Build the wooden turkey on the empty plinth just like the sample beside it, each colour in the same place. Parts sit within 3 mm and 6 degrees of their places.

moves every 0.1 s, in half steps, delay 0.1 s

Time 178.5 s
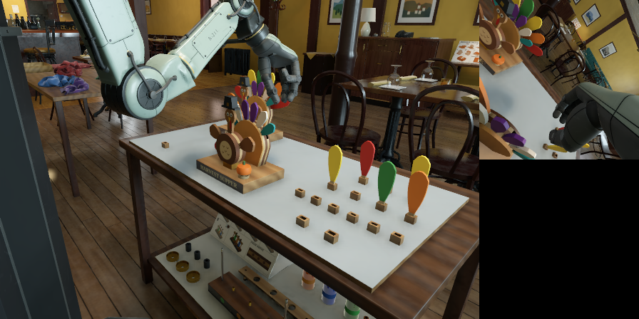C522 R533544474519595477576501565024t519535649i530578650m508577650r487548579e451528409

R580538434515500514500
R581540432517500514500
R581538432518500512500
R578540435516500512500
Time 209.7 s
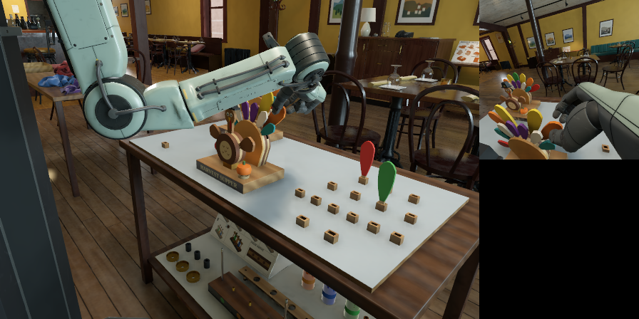C522 R531545458461571558579493561024t519535648i531577650m509578650r487549577e449531389

R551468474489500493500
R566492488482498488500
R579516503475498482500
R584528510472500479500
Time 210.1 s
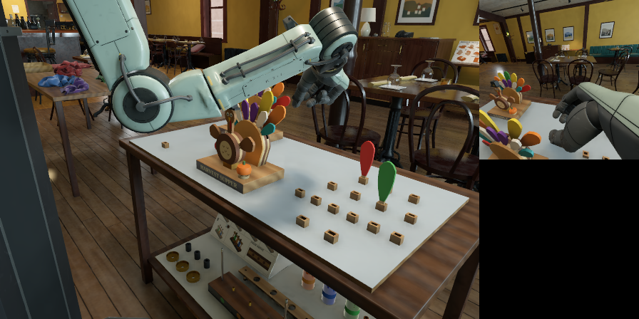C522 R545541453466579550578494563024t519534649i531577650m509578650r487549579e461528390

R585532513470500479500
R585534513470500479500
R585536513468500477500
R585536513469500475500
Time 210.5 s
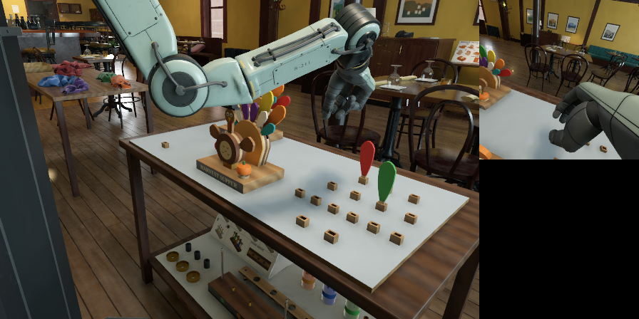C522 R564549455478593530577497564024t520534649i531577650m509578650r487549579e475523396

R585536515470500477500
R579538513470500477500
R573540512472500477500
R551546509481502484500
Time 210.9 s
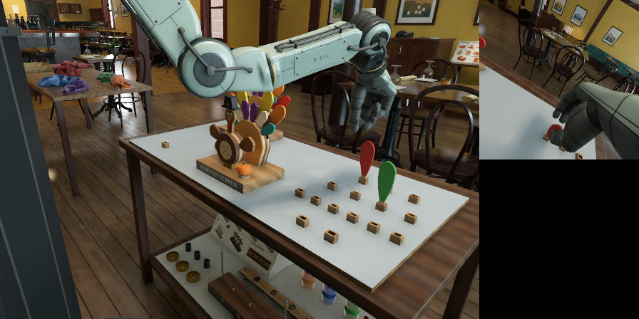C522 R583558457493599508576500565024t520534649i531577650m509578650r487549579e485516403

R530552505490502490500
R512556503495500493500
R502554500
R498542500
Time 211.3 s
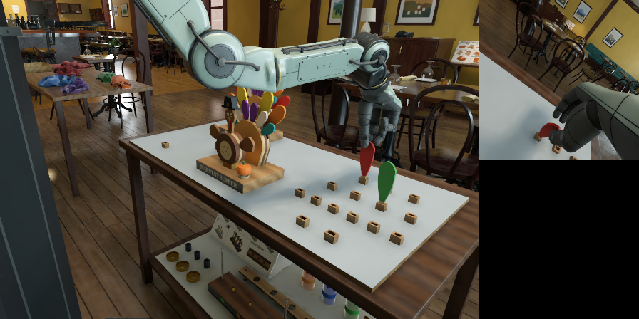C522 R590569458499600501576500565024t520535649i531577650m509578650r487549579e489512406

R498528500
R500514500
R500504500
hold
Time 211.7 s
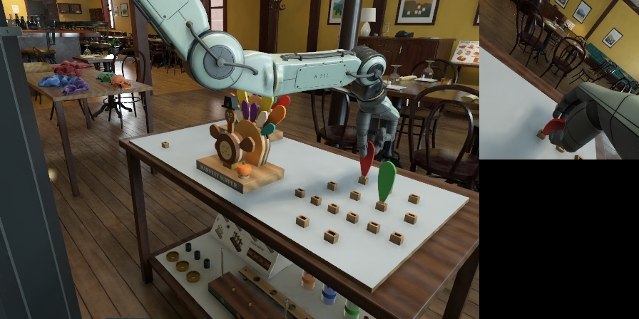C522 R590574458500600501576499565024t520535649i531577650m509578650r487549579e489513406

hold
Rt500503500i500497500m500496500
Rt500505500i500496500m500494500
Ri500496500
Rt500504500i500496500m500494500
Rt500504500i500496500m500494500
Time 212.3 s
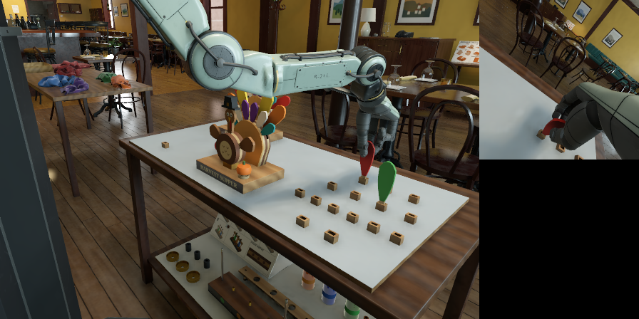C522 R590574458500600501576499565016t520539649i531574650m509573650r487549579e489513406

Rt500504500i500496500m500494500
Rt500504500i500495500m500494499
Rt500504500i500495500m500495499
Rt500499500i500495500m500499500
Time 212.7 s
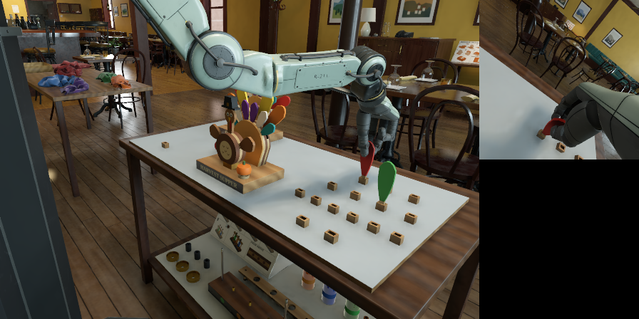C522 R590574458500600501576499565006t520543649i531569650m509566650r487549579e489513406

Ri500495500
Rt500508498i499498499m499496498
Rt501517495i499497498m499493497r500500497
Rt502522492i498494496m499490495
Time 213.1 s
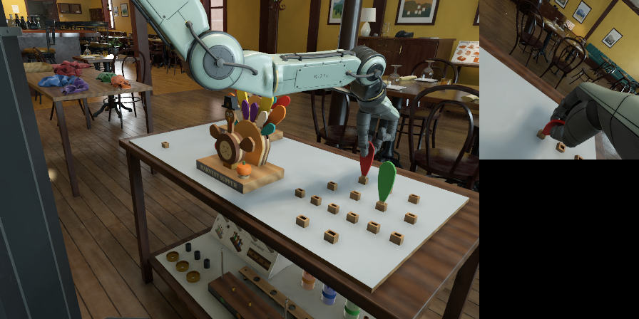C522 R590574458500600501576499565004t520542649i531564650m509565650r487549579e489513406

Rt502519493i498492496r500500496
R500494500i498491496r500500497
R500484500r500500497
R496472499502500502500r500500497
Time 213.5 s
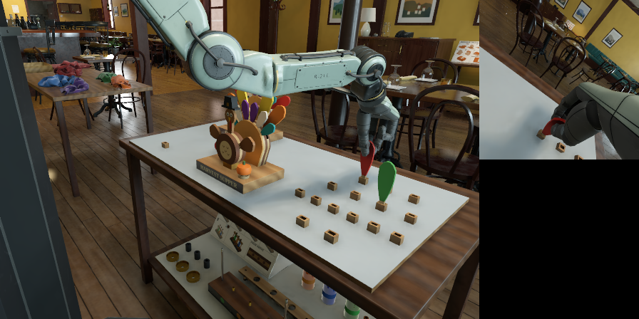C522 R590574458500600501576499565001t520545648i530566649m509564650r487549575e489513406

R490462498505500505500
R480464496510500510500r500501497
R469472493519500516500
R461480491524502520500r500501497
